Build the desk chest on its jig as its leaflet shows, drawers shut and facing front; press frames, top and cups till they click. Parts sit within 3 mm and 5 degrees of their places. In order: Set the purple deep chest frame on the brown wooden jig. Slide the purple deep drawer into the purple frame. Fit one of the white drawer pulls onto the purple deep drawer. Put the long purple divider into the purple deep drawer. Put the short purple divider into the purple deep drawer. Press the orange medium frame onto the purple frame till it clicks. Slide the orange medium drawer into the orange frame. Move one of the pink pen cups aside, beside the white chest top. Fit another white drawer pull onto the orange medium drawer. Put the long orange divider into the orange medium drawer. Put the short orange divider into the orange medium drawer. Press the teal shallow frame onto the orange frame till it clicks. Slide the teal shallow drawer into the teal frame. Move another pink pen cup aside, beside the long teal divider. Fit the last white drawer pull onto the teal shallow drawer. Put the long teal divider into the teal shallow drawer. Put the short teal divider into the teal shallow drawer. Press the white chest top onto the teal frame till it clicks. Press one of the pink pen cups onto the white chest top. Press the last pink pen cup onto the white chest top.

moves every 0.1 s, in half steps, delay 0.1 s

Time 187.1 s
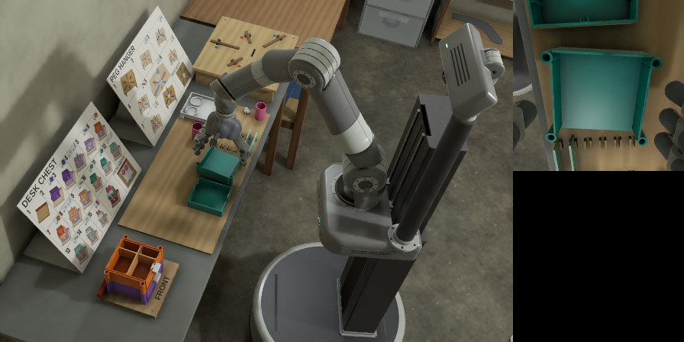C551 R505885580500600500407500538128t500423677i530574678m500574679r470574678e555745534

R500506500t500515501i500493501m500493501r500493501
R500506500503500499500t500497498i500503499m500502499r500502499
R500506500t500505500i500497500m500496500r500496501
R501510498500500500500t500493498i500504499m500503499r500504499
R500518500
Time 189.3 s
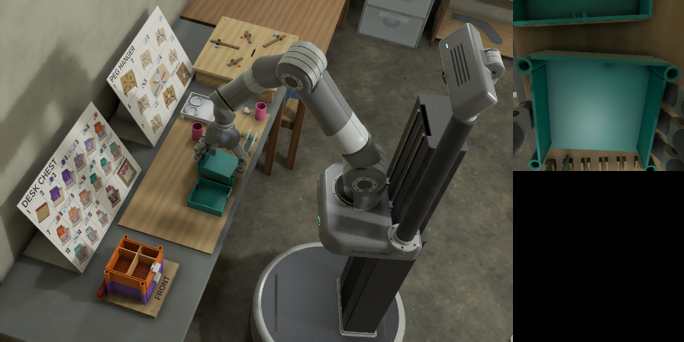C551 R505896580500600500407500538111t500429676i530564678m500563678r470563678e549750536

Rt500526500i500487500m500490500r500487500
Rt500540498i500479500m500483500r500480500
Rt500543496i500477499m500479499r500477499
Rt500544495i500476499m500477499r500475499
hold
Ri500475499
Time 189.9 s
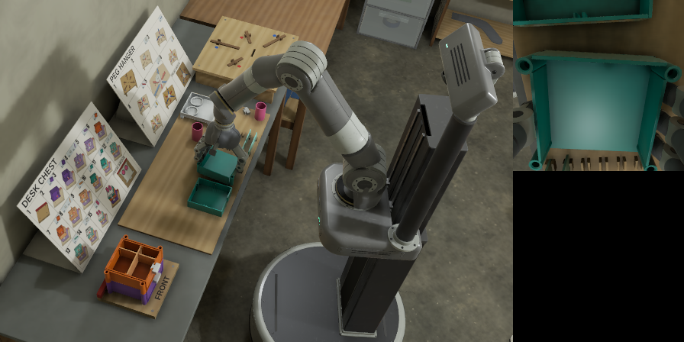C551 R505896580500600500407500538106t500432676i530562678m500562678r470562678e549750536

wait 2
R500486500
R499472497
R494454489500504500500
R488442476500510500500
R476438452500518500500
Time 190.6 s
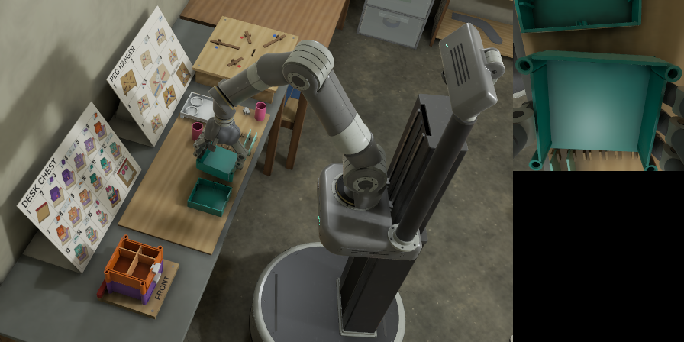C551 R504886578500600500409500541106t500432676i530562678m500562678r470562678e555745532

R467444431500526500500
R459454418501530498500
R455462412501532498500
R455470412500534500500
R455474412498534499500
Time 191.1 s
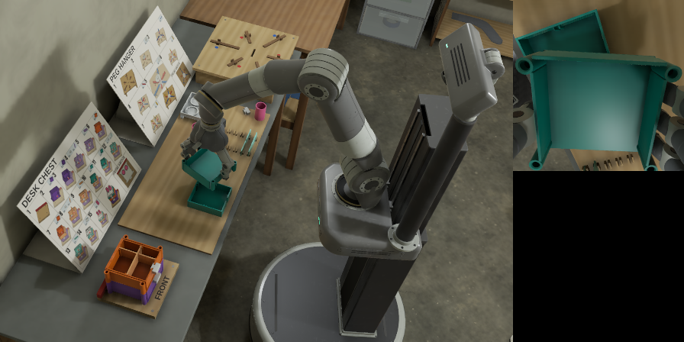C551 R493874555500600501425499566106t500432676i530562678m500562678r470562678e561742519

R454476409498534499500
R453478406500534500500
R455478407500534500500
R456476410499534502500e493514452
R455476412497532501500
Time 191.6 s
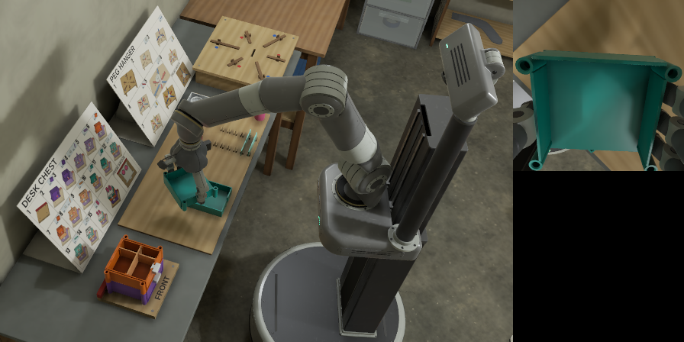C551 R480867530500600501451499587106t500432676i530562678m500562678r470562678e560745506

R454476409497532501500
R454478409500534500500
R454478409500534500500
R454476409500534500500
R456476410499534502500
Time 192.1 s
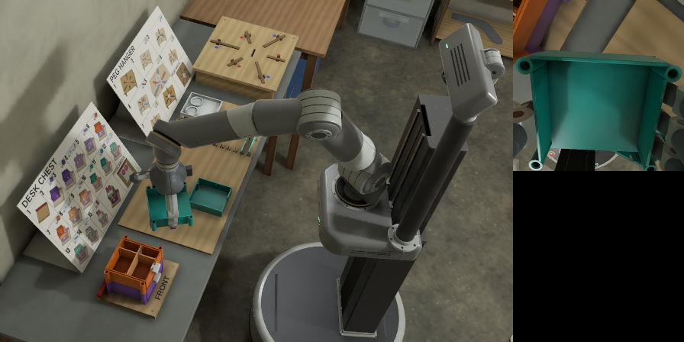C551 R467861504501600501483499598106t500432676i530562678m500562678r470562678e556751493

R456478410499534502500
R456478410498534499500
R454480409498532499500
R453484411499532502500
R460494422499530502500
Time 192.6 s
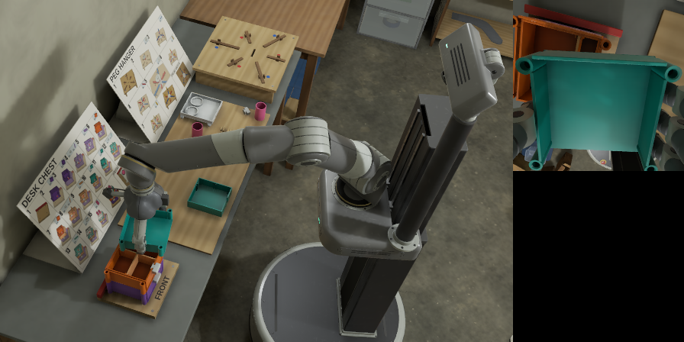C551 R454855478501600501516499599106t500432676i530562678m500562678r470562678e550762481

R469504436499524502500
R480516464499514502500
R491528484
R497534497497502501500
R499532502
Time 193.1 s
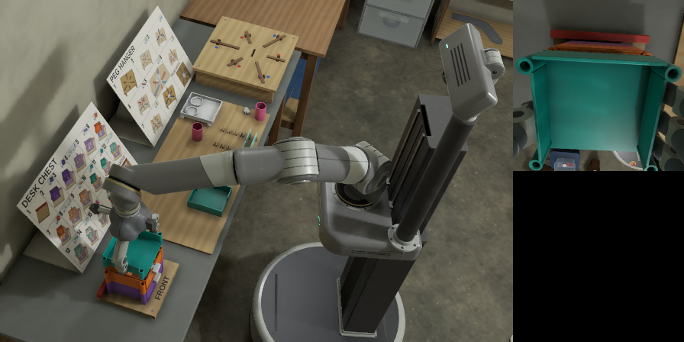C551 R449861469501600501529499596106t500432676i530562678m500562678r470562678e545770477

R501518503
hold
hold
R500500500
hold
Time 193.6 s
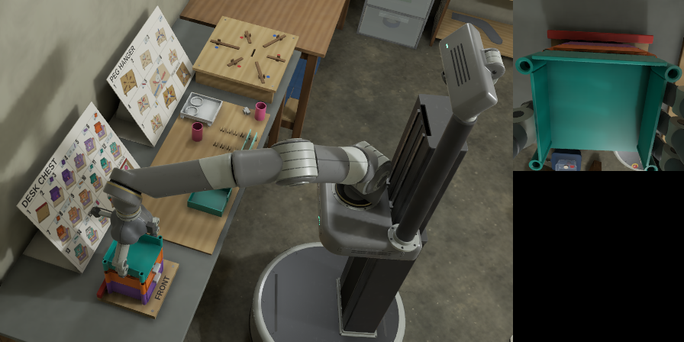C551 R449863469500600500529500596106t500432676i530562678m500562678r470562678e545770476

R499508502500498500500
R497514501
R497518501
R500516500
R502514501
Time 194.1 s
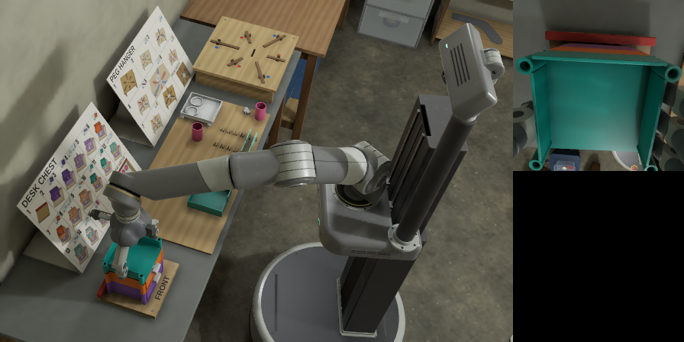C551 R449867469500600500528500596106t500433676i530562678m500562678r470562678e544772476

R500516500
R500514500
R500520500e499510491
R500526500
R500530500
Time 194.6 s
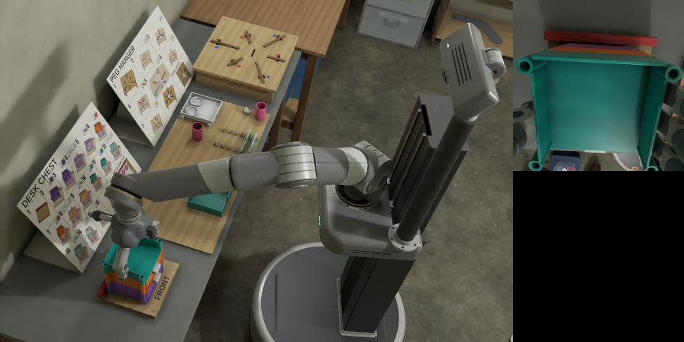C551 R449868469500600500528500596106t500433675i530562678m500562678r470562678e544772475

R498526499
R498520499
R500512500
R500502500
hold
R500502500
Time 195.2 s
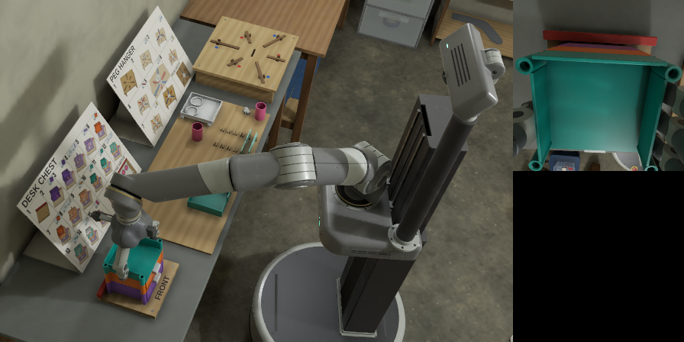C551 R449868469500600500528500596106t500433675i530562678m500562678r470562678e544772475

hold
hold
R500500500
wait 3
Rt500526500i500485500m500486500r500485500
Rt500504500i500497500m500498500r500497500
Rt500499500i500501500m500501500r500501500
R499500497t500498500i500502500m500502500r500502500
Rt500497500i500503500m500503500r500503500
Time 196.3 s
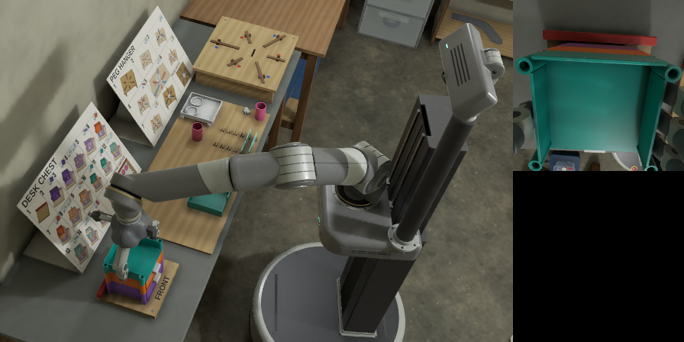C551 R449868469500600500528500596111t500430675i530565678m500564678r470564678e544772475

R500500500t500494500i500506500m500506500r500505500
Rt500493500i500510500m500510500r500509500
Rt500496500i500507500m500506500r500507500
Rt500499500i500502500r500503500
hold
